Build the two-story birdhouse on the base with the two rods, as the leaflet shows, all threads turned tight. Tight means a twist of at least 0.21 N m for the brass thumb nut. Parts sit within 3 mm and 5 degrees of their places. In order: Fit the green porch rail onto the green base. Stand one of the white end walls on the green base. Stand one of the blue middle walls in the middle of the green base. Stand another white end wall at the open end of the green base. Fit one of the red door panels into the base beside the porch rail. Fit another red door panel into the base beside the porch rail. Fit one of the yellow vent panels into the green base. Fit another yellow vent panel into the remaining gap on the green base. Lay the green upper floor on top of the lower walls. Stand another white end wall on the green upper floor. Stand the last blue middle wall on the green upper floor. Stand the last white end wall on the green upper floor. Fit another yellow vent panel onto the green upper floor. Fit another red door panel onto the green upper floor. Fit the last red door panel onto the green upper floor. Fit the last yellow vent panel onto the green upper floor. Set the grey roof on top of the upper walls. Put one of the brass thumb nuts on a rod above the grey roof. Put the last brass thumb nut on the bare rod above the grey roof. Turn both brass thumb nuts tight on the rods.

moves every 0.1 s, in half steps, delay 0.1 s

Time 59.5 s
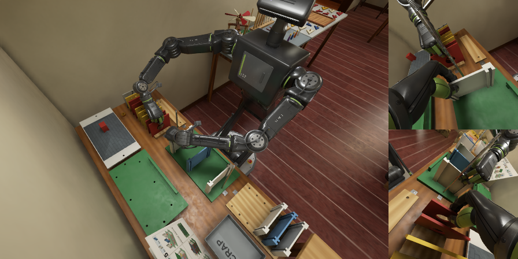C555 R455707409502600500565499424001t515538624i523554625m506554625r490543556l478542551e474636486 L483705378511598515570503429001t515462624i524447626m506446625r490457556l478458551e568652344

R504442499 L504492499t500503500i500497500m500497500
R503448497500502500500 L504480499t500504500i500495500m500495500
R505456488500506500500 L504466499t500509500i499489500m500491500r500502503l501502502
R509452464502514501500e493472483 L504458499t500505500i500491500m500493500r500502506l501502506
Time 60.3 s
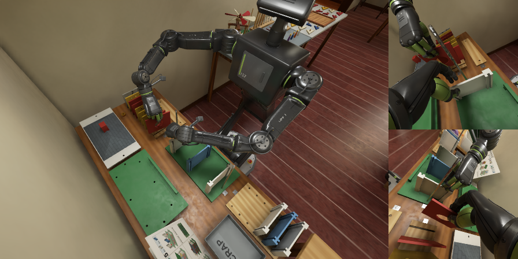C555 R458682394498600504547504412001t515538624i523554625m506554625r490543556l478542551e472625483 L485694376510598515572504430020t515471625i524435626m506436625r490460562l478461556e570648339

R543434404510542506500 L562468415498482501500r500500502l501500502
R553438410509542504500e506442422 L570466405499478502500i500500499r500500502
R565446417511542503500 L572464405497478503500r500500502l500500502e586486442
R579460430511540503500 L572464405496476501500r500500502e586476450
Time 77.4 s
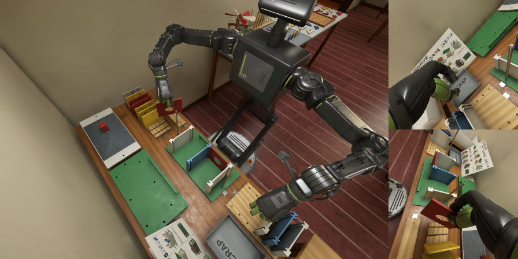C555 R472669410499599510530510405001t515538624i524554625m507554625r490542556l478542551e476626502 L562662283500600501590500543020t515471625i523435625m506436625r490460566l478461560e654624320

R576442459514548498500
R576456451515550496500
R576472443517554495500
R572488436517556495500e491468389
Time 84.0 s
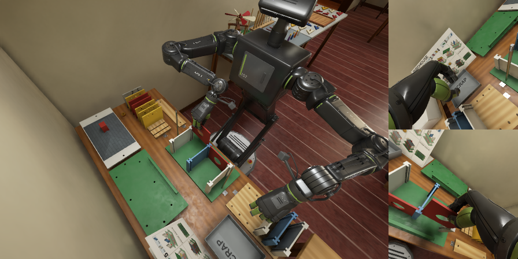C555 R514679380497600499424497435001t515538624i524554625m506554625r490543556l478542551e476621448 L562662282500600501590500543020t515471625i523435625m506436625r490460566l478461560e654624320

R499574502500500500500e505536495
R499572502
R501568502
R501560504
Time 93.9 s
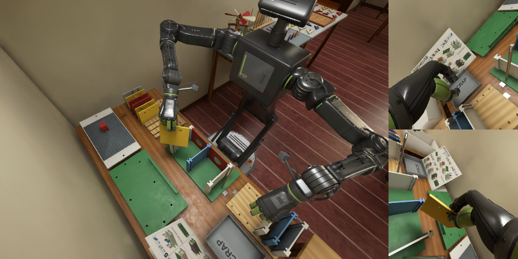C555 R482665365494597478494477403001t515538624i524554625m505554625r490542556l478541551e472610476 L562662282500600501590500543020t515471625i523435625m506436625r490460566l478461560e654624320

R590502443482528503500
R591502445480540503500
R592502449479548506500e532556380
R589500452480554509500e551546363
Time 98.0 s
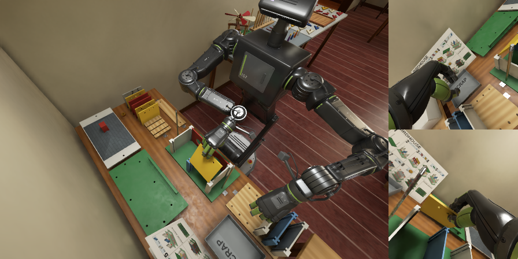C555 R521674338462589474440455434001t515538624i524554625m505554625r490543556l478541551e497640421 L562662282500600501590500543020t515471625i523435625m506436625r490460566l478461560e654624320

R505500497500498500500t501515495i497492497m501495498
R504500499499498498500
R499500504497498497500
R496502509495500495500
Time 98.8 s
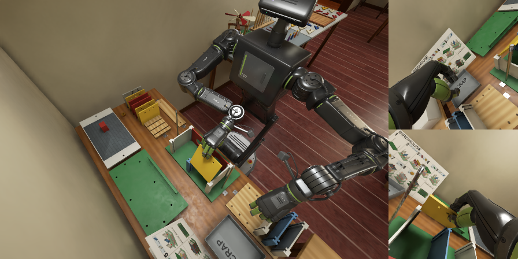C555 R521676339467589470439455435001t514539624i523554625m507555625r490543556l478541551e496643424 L562662282500600501590500543020t515471625i523435625m506436625r490460566l478461560e654624320

R489492497509502487500
hold
hold
hold
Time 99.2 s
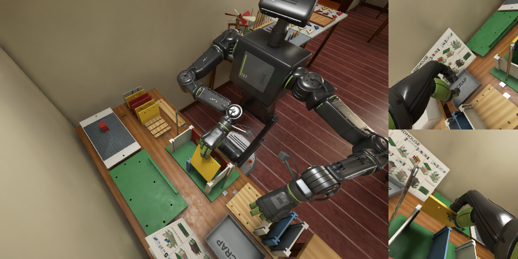C555 R520676338472593475434462435001t514539624i523554625m507555625r490543556l478541551e496642424 L562662282500600501590500543020t515471625i523435625m506436625r490460566l478461560e654624320

R491494496506500492500
R480490489515500486500
R475490482520500480500t503514495
R475494482519500478500t503512496i499493497m499495498
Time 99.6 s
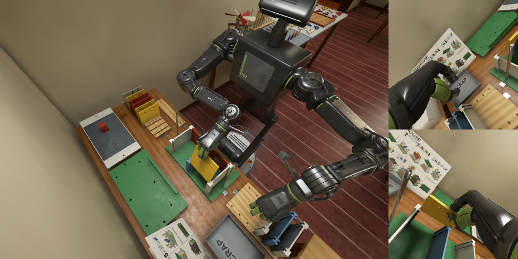C555 R517675336479596482432472432001t514539624i523554625m507555625r490543556l478541551e495641424 L562662282500600501590500543020t515471625i523435625m506436625r490460566l478461560e654624320

R477496483518500481500t503511496m499496498
R479500485514498482500t502510497i499494498
R480510487512498482500e505486488
R480522489512500484500e505484488
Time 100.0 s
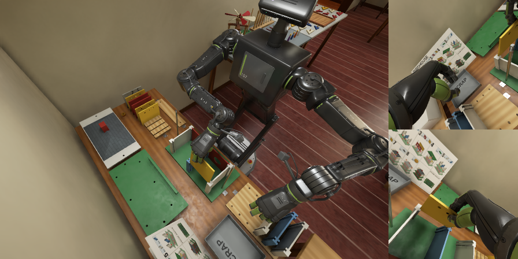C555 R513675333494600494430492429001t515538624i524554625m506555625r490543556l478541551e496639422 L562662282500600501590500543020t515471625i523435625m506436625r490460566l478461560e654624320

R488540493508500492500t502511496e506490490
R496562499t503512496i498493497e503496495
R501570504e504510499
R499572504t503513495m500495498e509528502
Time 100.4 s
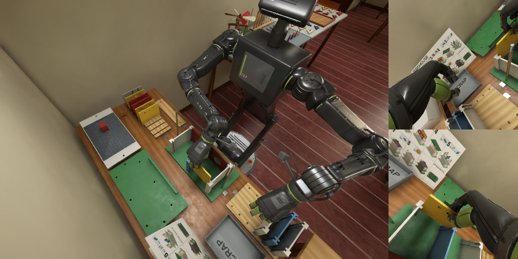C555 R511686331499600500430499429001t515539624i523554625m506555625r490543556l478541551e497637421 L562662282500600501590500543020t515471625i523435625m506436625r490460566l478461560e654624320

R499570504t503514495i499492497m499494497e515542502
R501564504t502510496i499494498m500496498e517544502
R501548502
R499530502
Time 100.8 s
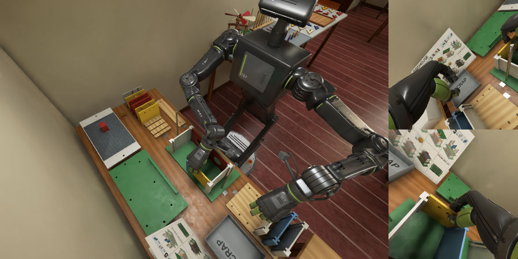C555 R511700331499600500430499429001t515538624i524554625m506554625r490543556l478541551e499644422 L562662282500600501590500543020t515471625i523435625m506436625r490460566l478461560e654624320

R499514504
R499508504
hold
hold
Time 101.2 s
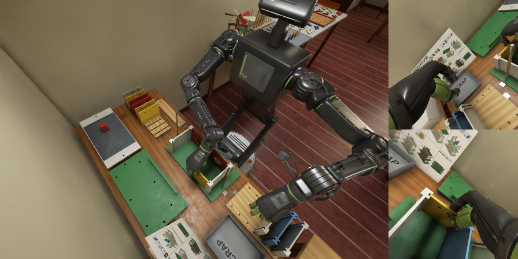C555 R511705331499600499430499429001t515538624i523554625m507554625r490543556l478541551e500647422 L562662282500600501590500543020t515471625i523435625m506436625r490460566l478461560e654624320

hold
Rt501506498i499497499m500498499
R499496502t499500500i500499500m500499500
R499494502t500498500i500502500m500502500
R501492504t500496500i500504500m500505500
R501478504t501494500i500509500m500509500r500499502l500499502
R501464502m500507500r500498506l500499504
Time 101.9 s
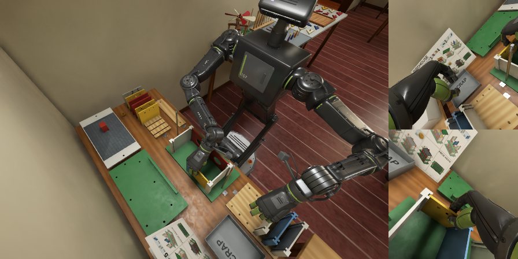C555 R511704331499600499429499429006t514535624i523556625m507556625r490543556l478541551e500647422 L562662282500600501590500543020t515471625i523435625m506436625r490460566l478461560e654624320

R501458502t500497500i500505500m499504500r500499504l500499503
R499460504i500501500l501499505
R487468512500492500500r500499505
R469478523500484500500r500499505l501499504
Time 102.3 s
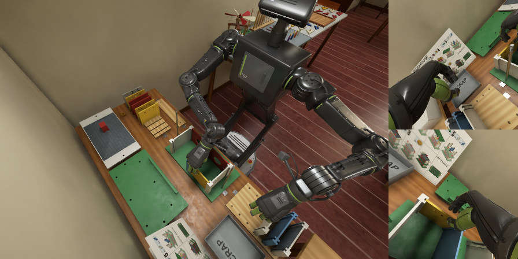C555 R511697331499600499429499429018t515531624i523563626m506563625r490541560l478540555e498644422 L562662282500600501590500543020t515471625i523435625m506436625r490460566l478461560e654624320

R441484542499470498500r500499505l500500502e443484558
R421484560499456498500r500500502l500500501
R410484573500448500500
R411484579500448500500
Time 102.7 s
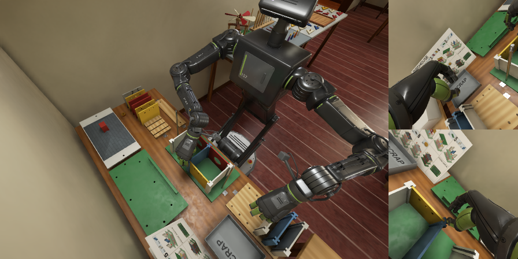C555 R497693341500600499451499413018t515530624i523563626m506563625r490540566l479539559e486640435 L562662282500600501590500543020t515471625i523435625m506436625r490460566l478461560e654624320

R419482585500450500500
R428482589500452500500
R430488597500458500500e472482598
R434494602500464500500e481486594
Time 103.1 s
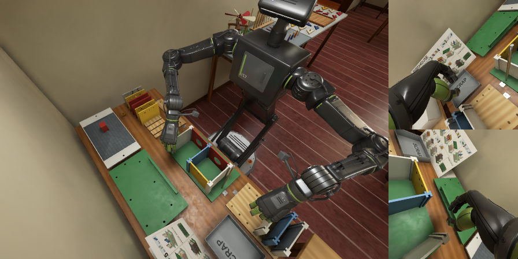C555 R479690360500600499485499401018t515530624i523563626m506563625r490540566l479539559e476637458 L562662282500600501590500543020t515471625i523435625m506436625r490460566l478461560e655624320

R436500604502468499500e490492589
R437502606501470498500e497498582
R436504604499470498500e501498576
R437508606500470500500e505502567
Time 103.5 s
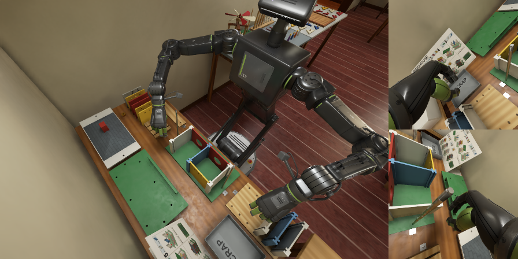C555 R465690382501600499509499400018t515530624i523563626m506563625r490540566l479539559e473635479 L562663282500600501590500543020t515471625i523435625m506436625r490460566l478461560e655624320

R437508606502468499500
R439510605502466499500
R438510603500464500500
R438510603500462500500
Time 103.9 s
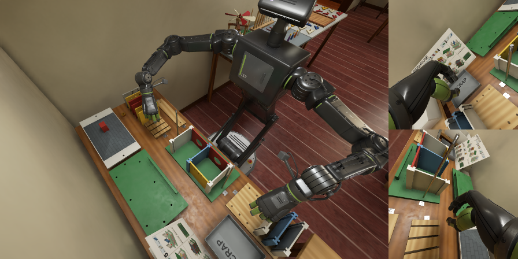C555 R452692405501600500532499405018t515530624i523563626m506563625r490540566l479539559e475636492 L562662282500600501590500543020t515471625i523435625m506436625r490460566l478461560e654624320

R440510601500462500500
R446512593500464500500
R456512576500468500500e495496481
R467510556502474501500
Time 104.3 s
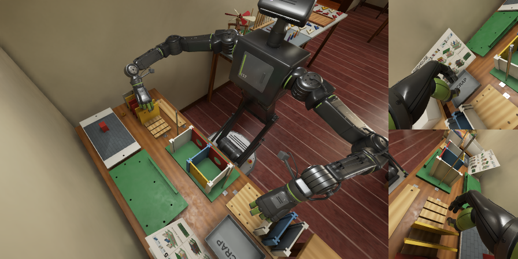C555 R439695425502600499556498417018t515530624i523563626m506563625r490540566l479539559e476637495 L562662283500600501590500543020t515471625i523435625m506436625r490460566l478461560e654624320

R480506534502484501500
R491506519502492499500
R496504509500496500500
R500502506501498502500
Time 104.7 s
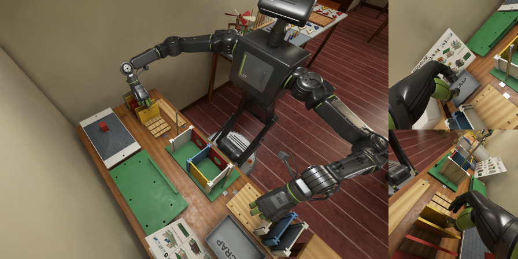C555 R435697432503600500565498424018t515530624i523563626m506563625r490540566l479539559e475637491 L562662282500600501590500543020t515471625i523435625m506436625r490460566l478461560e654624320

hold
hold
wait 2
R502498499
R504498499
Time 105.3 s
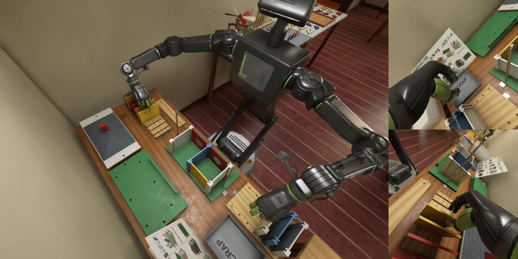C555 R435697432502600500565499424018t515530624i523563626m506563625r490540566l479539559e475637491 L562662282500600501590500543020t515471625i523435625m506436625r490460566l478461560e654624320

hold
hold
hold
R502506499
R504518499
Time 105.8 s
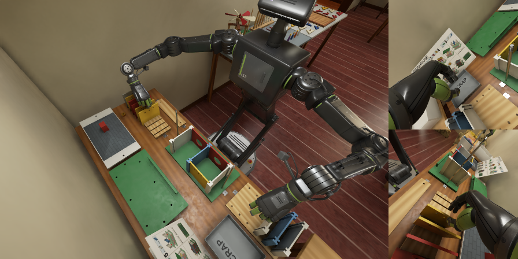C555 R435697432502600500565499424018t515530624i523563626m506563625r490540566l479539559e475637491 L562662283500600501590500543020t515471625i523435625m506436625r490460566l478461560e654624320

R504530499498500499500
R502534499
R502534501
R502530501
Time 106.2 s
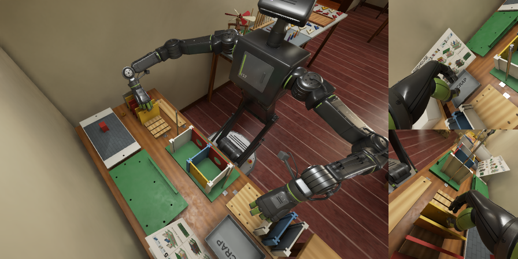C555 R435704431503600499565498424018t515530624i523563626m506563625r490540566l479539559e475640489 L562662283500600501590500543020t515471625i523435625m506436625r490460566l478461560e654624320

R501520502
R501508502
R502500501
R502498501
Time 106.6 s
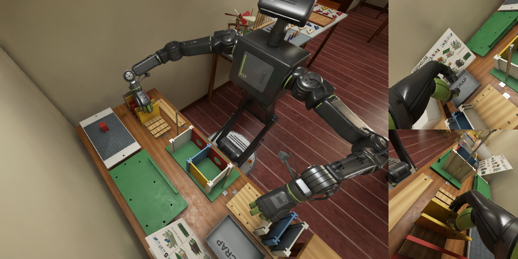C555 R435708432503600499565498424018t515530624i523563626m506563625r490540566l479539559e476642488 L562662283500600501590500543020t515471625i523435625m506436625r490460566l478461560e654624320

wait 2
Rt500504500i500495500m500495500
hold
Rt500504500i500494500m500495500
Rt500504500i500494500m500495500
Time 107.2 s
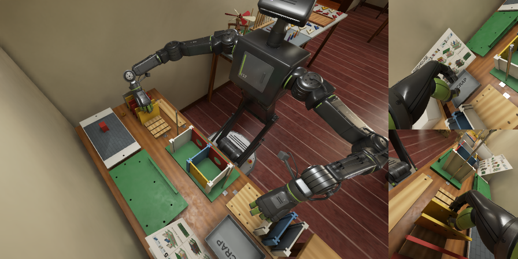C555 R435708432502600499565498424011t515533624i524559626m506560625r490540566l479539559e476642488 L562662282500600501590500543020t515471625i523435625m506436625r490460566l478461560e654624320

Rt500504500i500494500m500495500
Rt500504500i500494500m500495500
Rt501500500i500498499
Rt501505498i499496498m500498498r500500499
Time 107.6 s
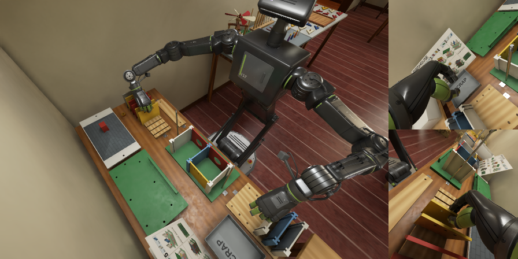C555 R435708432502600499565498424003t515536625i524554626m506554626r490540566l479539559e476642488 L562662282500600501590500543020t515471625i523435625m506436625r490460566l478461560e654624320

Rt501511496i498494497m500497497r500500497l500500498
Rt502517494i499495497m500495497l501500497
Ri499496497m500496498r500500497
Rt502517495i499495498m499496499r500500497l501501498
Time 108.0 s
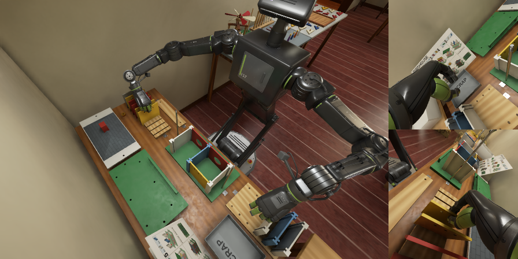C555 R435708432503600499565498424001t515536624i523551626m506552624r490540564l479539557e476642488 L562662282500600501590500543020t515471625i523435625m506436625r490460566l478461560e654624320

Ri498493497r500500497l500500498
Rt501514496m499494498r500500497l500500498
hold
R501490502t501513495i498491496m500493497r500501497l500501498
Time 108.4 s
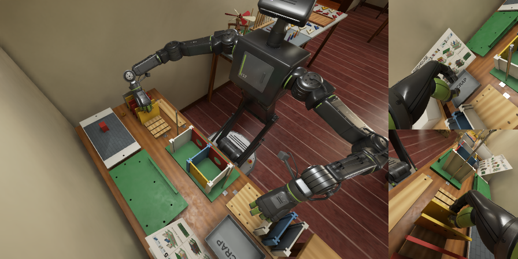C555 R435708432503600499565498424000t515538624i524553626m506553625r491540560l479540555e476642488 L562662282500600501590500543020t515471625i523435625m506436625r490460566l478461560e654624320

R501474502
R502458501
R502446501t501514495i498492497r499501499l500501498
R502446501
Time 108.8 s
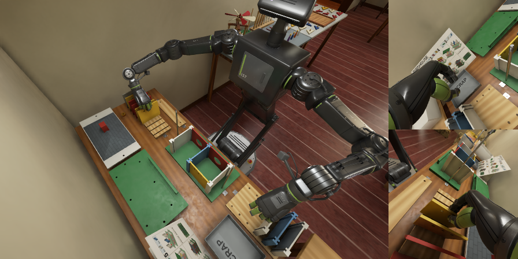C555 R435703431502600499565498424000t515537624i524552626m506553625r491541558l479541553e475640490 L562662282500600501590500543020t515471625i523435625m506436625r490460566l478461560e654624320

R504456499500502500500
R511464487498514499500i498493497r500501499e501482520
R520464466495532497500
R529458445493548496500
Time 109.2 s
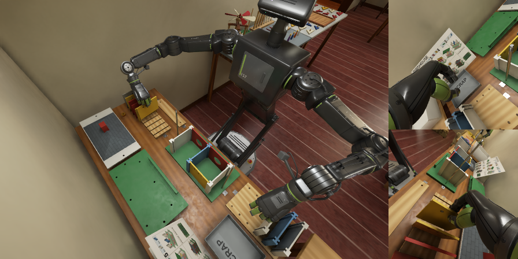C555 R436694430503600499562497421000t515538624i524552626m506553625r490542557l478541551e475636493 L562662282500600501590500543020t515471625i523435625m506436625r490460566l478461560e654624320

R539454430490560494500
R546450422488562495500
R547450419486560495500
R547448417485554498500
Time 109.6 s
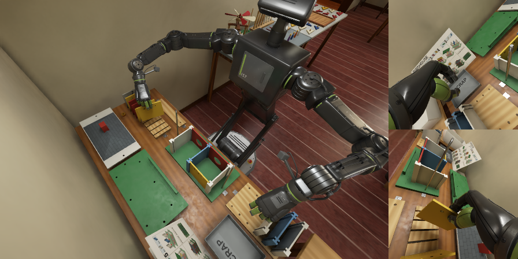C555 R443685416504600491525491404000t515538624i524552625m506553625r490542556l478541551e477633503 L562662283500600501590500543020t515471625i523435625m506436625r490460566l478461560e654624320

R545446420487544497500e495478495
R549446421489536499500e488474478
R553450420489532499500
R558458421489528499500
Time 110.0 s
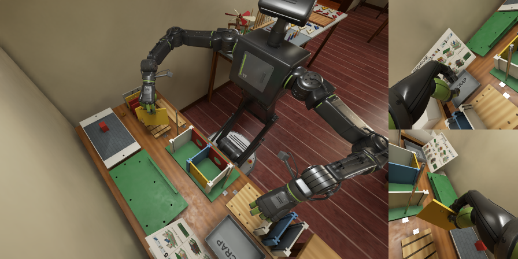C555 R453674397500598482491482402000t515538624i524552625m506553625r490542556l478541551e477629502 L562662283500600501590500543020t515471625i523435625m506436625r490460566l478461560e654624320

R563468424490526501500
R568478428488528501500
R575488439486532502500
R584494449485538504500
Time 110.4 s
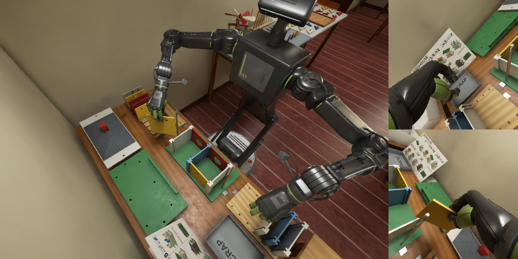C555 R465667382496597476474476406000t515538624i524552625m506553625r490542556l478541551e474629492 L562662282500600501590500543020t515471625i523435625m506436625r490460566l478461560e654624320

R592496457481544507500
R595498467480548509500t502514496m499492496r500501499
R589500477482546509500
R575504486486540508500e525544398
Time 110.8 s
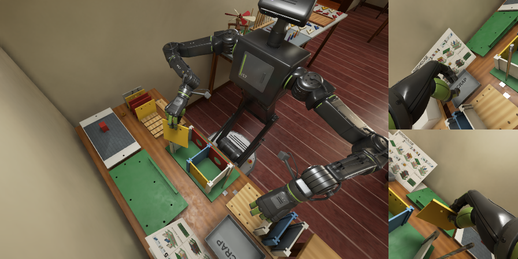C555 R485666369482592467447462424000t515538624i524552625m506553625r490542556l478541551e474640475 L562662282500600501590500543020t515471625i523435625m506436625r490460566l478461560e654624320

R554506494489530507500
R533506500493518506500
R516506504497510503500
R505504505
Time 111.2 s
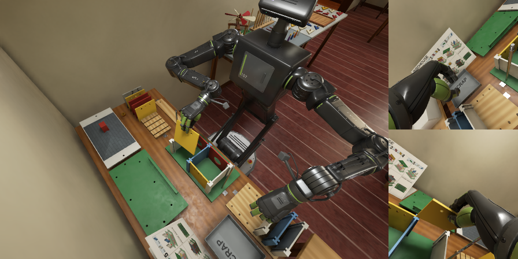C555 R498667367469588464434453441000t515538624i524552626m506553625r490543556l478541551e479648458 L563662282500600501590500543020t515471625i523435625m506436625r490460566l478461560e654624320

hold
R501500502
hold
hold
hold
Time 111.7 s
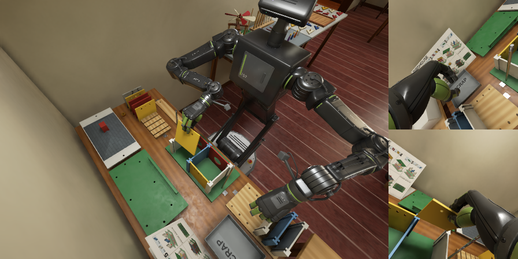C555 R499668367468588464433453443000t515538624i524552626m506553625r490543556l478541551e480649457 L562662282500600501590500543020t515471625i523435625m506436625r490460566l478461560e654624320

hold
hold
R499498504
hold
R499498504
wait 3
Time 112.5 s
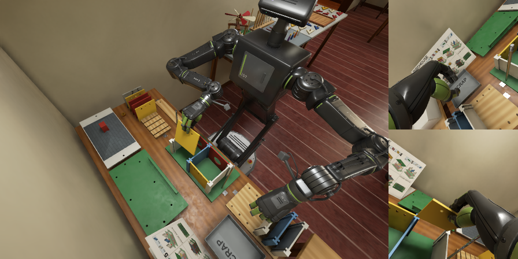C555 R498668367468588464433453443000t515538624i524552626m506553625r490543556l478541551e480649457 L562662282500600501590500543020t515471625i523435625m506436625r490460566l478461560e654624320

R498506501496508509500
R498514499493514514500
R497514497493514514500
R498510499495510512500
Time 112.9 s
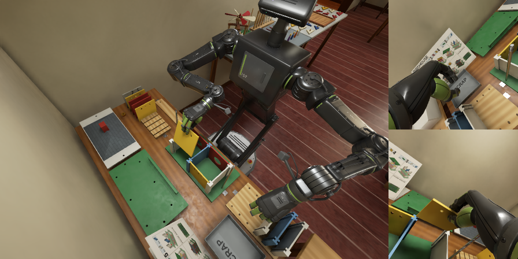C555 R498670367462585464433448447000t515538624i524552626m506553625r490543556l478541551e481651455 L562662282500600501590500543020t515471625i523435625m506436625r490460566l478461560e654624320

R498506501498506507500
hold
hold
R499498504
